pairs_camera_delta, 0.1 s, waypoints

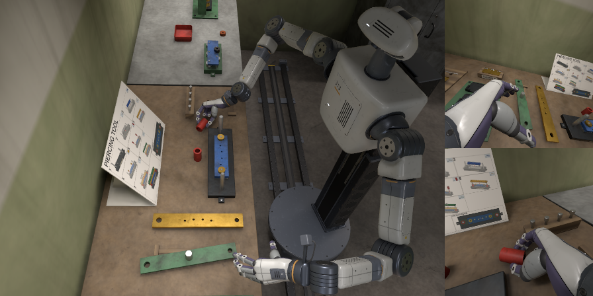R -86 -116 1602, -37 90 22, -86 -42 28, 27, tips 15 27 124, 23 69 126, 7 68 125, -9 40 62, -21 39 55. L 95 303 1027, -31 -18 93, 93 -26 26, 96, tips 15 12 123, 21 -106 124, 4 -106 125, -13 -107 122, -28 -104 102. Base. Camera 1219, 4 -61 -79

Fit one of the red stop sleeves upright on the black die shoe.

R: position x=+0 y=-3 z=-4 rotation rx=-0.3 ry=-0.3 rz=-0.2 grip=-14 thumb thumb_x=+2 thumb_y=+22 thumb_z=-7 index index_x=-1 index_y=-12 index_z=-3 middle middle_x=+0 middle_y=-12 middle_z=-4 ring ring_x=+0 ring_y=+0 ring_z=-2 little little_x=+0 little_y=+0 little_z=-1 | L: position x=+0 y=+0 z=+0 | base forward=+0 left=+0 turn_left=+0.0
